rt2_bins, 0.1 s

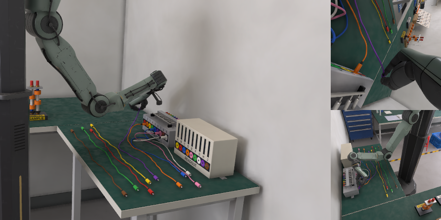R 696 -2 121, 69 33 -64, -59 78 -23, 0, tips 19 45 148, 21 70 150, 8 54 76, -14 52 68. Base. Camera -918 -1265 663, 80 54 -26, 58 -81 8

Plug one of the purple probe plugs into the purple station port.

0 131 123 126 126 127 127 255 128 128 128 128 128 128 128 128 128 128 128 128 128 128 128
